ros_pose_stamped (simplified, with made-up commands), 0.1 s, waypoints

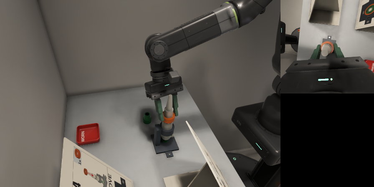R 538 -27 151, -7 42 -91, 99 17 0, 43. Camera 752 417 652, -20 -74 -65, -97 26 0
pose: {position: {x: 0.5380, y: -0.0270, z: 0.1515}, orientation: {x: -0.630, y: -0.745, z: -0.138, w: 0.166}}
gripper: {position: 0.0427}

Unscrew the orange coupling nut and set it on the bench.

pose: {position: {x: 0.5378, y: -0.0271, z: 0.1514}, orientation: {x: -0.454, y: -0.864, z: -0.098, w: 0.193}}
gripper: {position: 0.0329}
